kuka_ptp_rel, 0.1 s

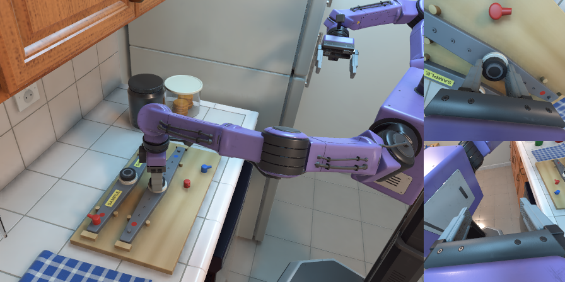R joints 151 51 49 123 29 -70 116, 307 -26 312, -40 80 -44, 90 44 -1, 94. L joints 119 58 43 68 85 92 -162, 559 502 58, 0 0 -100, -69 72 0, 44. Torso joints 769. Camera 46 1003 742, 45 -66 -60, -79 -60 8

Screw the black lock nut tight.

L: GRIP(37.9)
